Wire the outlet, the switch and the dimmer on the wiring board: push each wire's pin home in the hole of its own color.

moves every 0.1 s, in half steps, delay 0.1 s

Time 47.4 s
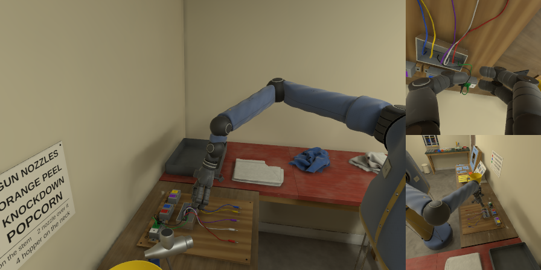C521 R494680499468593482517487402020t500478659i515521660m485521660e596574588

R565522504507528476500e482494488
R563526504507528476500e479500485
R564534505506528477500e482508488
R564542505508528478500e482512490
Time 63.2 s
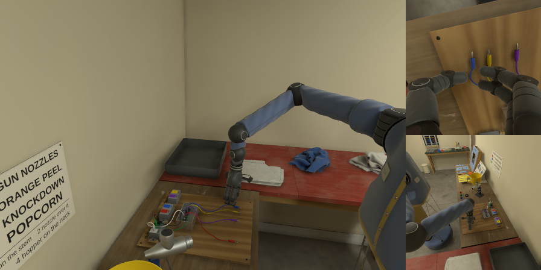C521 R540706543495600496456494410020t500478659i515521660m485521660e627582603

R503524495
R499516497
R501512498
hold
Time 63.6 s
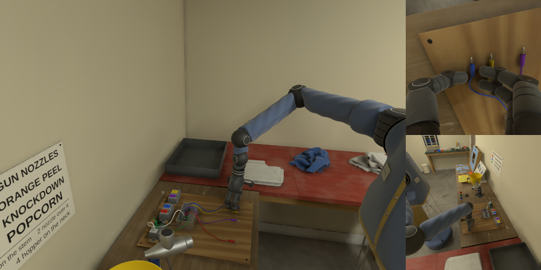C521 R540712542492600494456491411020t500478659i515521660m485521660e629585604

R504500498
hold
hold
hold
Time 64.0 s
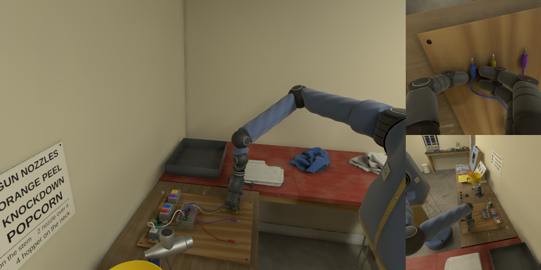C521 R541713542492599494456491411020t500478658i515520660m485521660e629585604

hold
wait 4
Rt500500501
hold
Ri500501501
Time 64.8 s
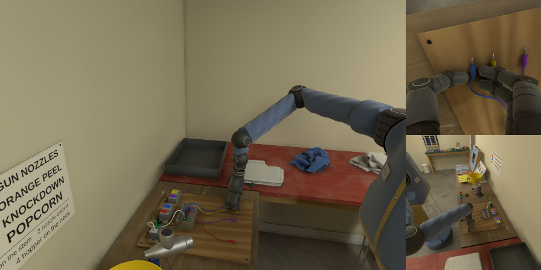C521 R541713542492600494456491411020t500478658i515520660m485521660e629585604

Rt500499501
hold
hold
hold
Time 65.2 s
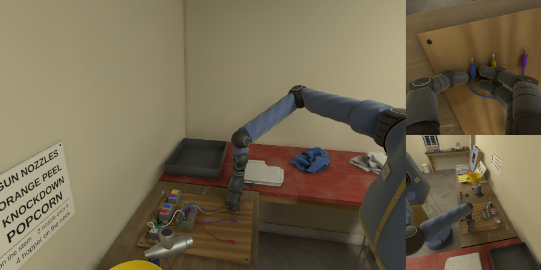C521 R541713542492600494456491411020t500478658i515520660m485521660e629585604

Ri500501500
Rt500505501i500495500m500495500
R502498497t500505500
Ri500495500m500495500
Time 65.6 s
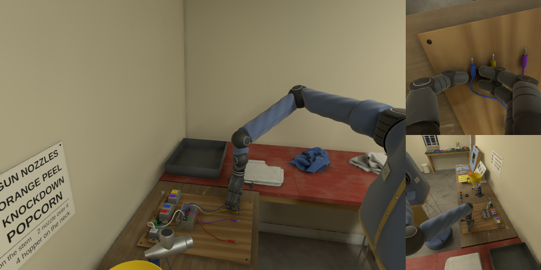C521 R541713542492600494456491411015t500480659i515519660m485518660e629585604

Rt500503500i500495500m500495500
Rt500503500i500495500m500495500
Rt500503500i500495500m500495500
Rt500504500i500495500m500495500
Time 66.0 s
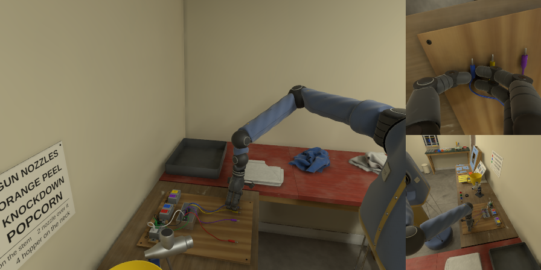C521 R541713542492600494456491411005t500485659i515513660m485512660e629585604

R501498498t500504500i500495500m500495500
Rt500504500
Rt500500499i500499499m500500499
Rt500504497i500496497m500497498
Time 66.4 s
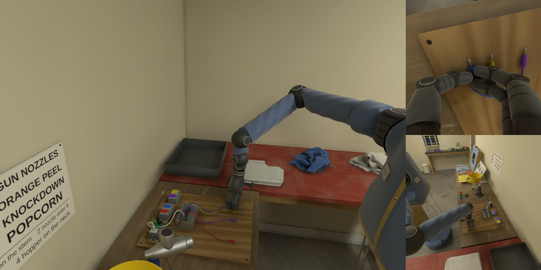C521 R541713542492599494456491411000t500488659i515510661m485508660e629585604

Rt500505497i500494497m500496498
hold
hold
Rt500505497
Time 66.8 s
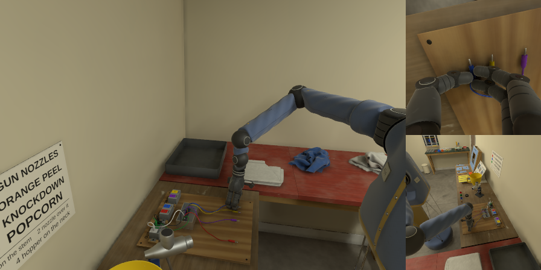C521 R541713542492599494456491411000t500488659i515509660m485506659e629585604

hold
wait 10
R501490498502498501500
R499480497501496503500
R497462498501494506500
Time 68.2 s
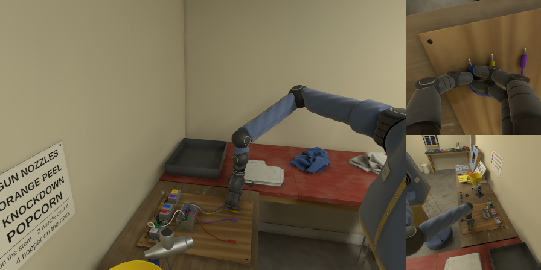C521 R541712542491599494457491410000t500488659i515509660m485506659e630585604

R491446496499490509500
R476436489498482513500
R461434483498476518500e517482504
R450442480496472519500e513482502
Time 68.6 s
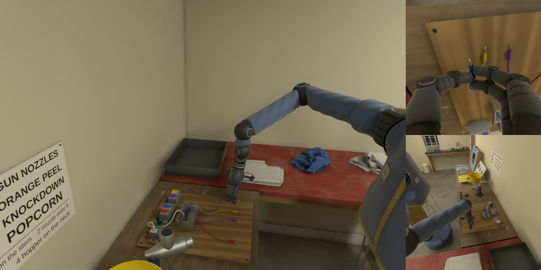C521 R538702541485599492465488407000t500488659i515509660m485506659e634582605

R443450477496470519500
R441458476497470522500
R438458477497472522500
R440466478497472522500
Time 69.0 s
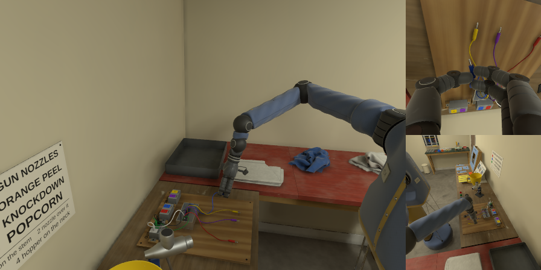C521 R524690536472595485491482402000t500488659i515509660m485506659e635579605

R437468476496470524500
R435472477494470523500e494502498
R433474478495472521500
R432478480497472522500
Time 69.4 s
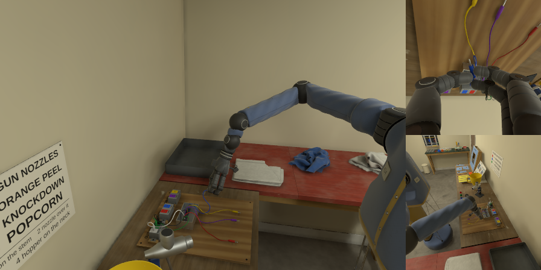C521 R509684532462589475516479404000t500488659i515509660m485506659e634579605

R433482481496470524500
R430482481496470524500
R429488483496472524500
R426492483497472522500e464512489
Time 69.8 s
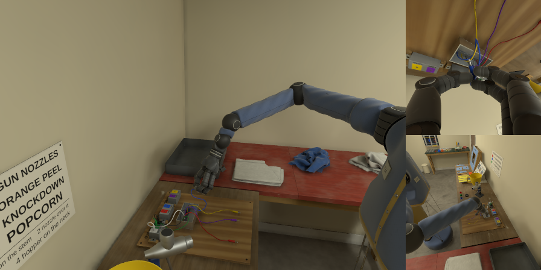C521 R495680528456583465538481409000t500488659i515509660m485506659e628581604

R425494485497472522500e457510488
R421498487495472521500
R420502489494472523500
R419512490496472524500
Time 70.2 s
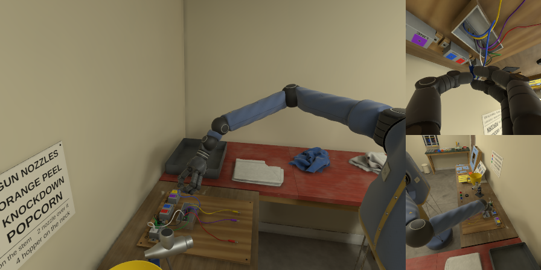C521 R476679524453573451562487422000t500488659i515509660m485506659e619583600

R421520492497472522500
R426528491498474520500e429532466
R435534492496478519500e436536466
R458536493497484515500e453534473
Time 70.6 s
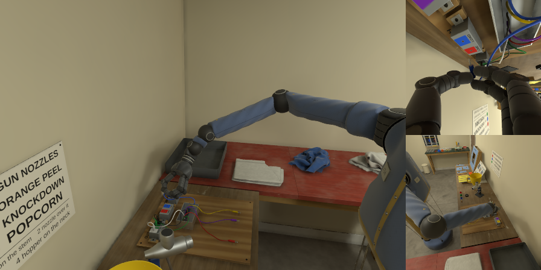C521 R459684522454565439578496438000t500488659i515509660m485506659e605589594

R480534494499492509500e469530481
R493518495499498504500e485522490
hold
hold
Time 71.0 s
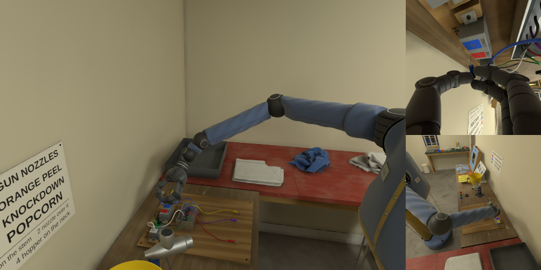C521 R454691521455561435582500443000t500488659i515509660m485506659e598594590

hold
hold
hold
hold
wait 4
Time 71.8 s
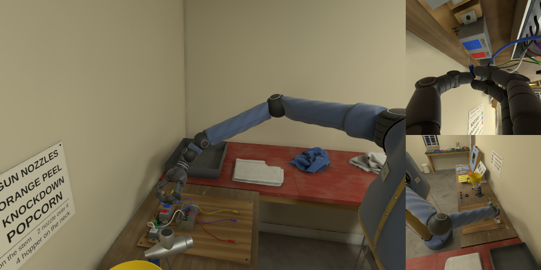C521 R454690521455561435582500442000t500488659i515509660m485506660e598594590

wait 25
R505504493
R508510491502500501500
R509514494
R510514500
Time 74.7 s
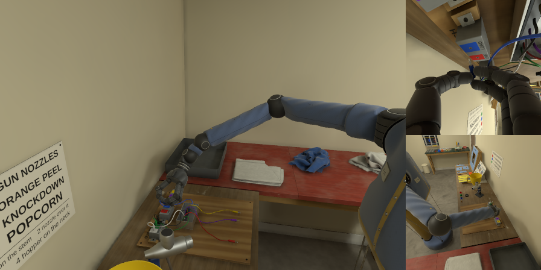C521 R455692521454561436582501442000t500488659i515509660m485506660e599595590

R509512501
R508508503
R506506502
R504504501
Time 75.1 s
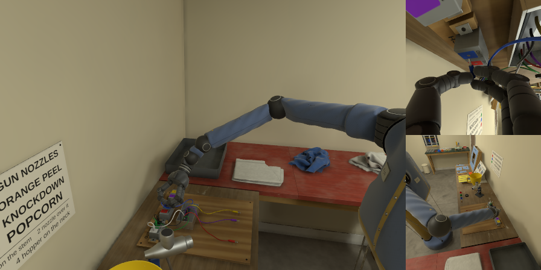C521 R456695522454561436582501442000t500488659i515509660m485506660e599596590

R505502503
R507500505
R505498506
R503498507
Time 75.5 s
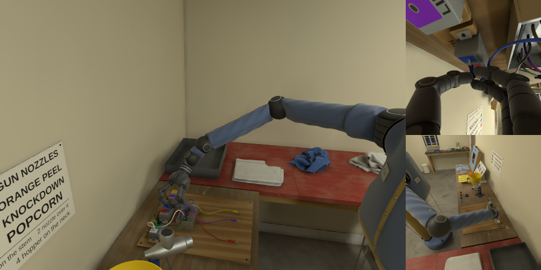C521 R457696523454561436582501442000t500488659i515509660m485506660e600597591

R502496508502502497500
R504492512505502496500
R504492515505500496500
R506494516504500498500
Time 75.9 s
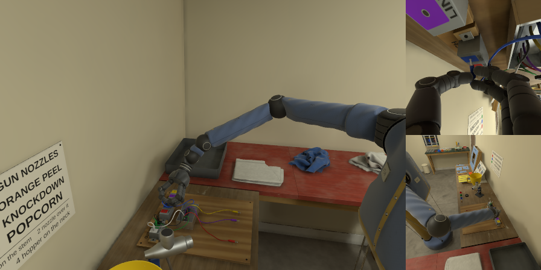C521 R457695525455563437581500442000t500487659i515509661m485505659e600595591

R506498516505500496500
R506500516505500496500
R504504512505500496500
R506506509
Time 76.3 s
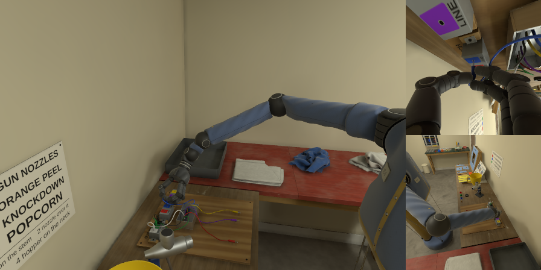C521 R458695528456566439582500442000t500487659i515511662m485504657e600593591

R505506503
hold
hold
hold
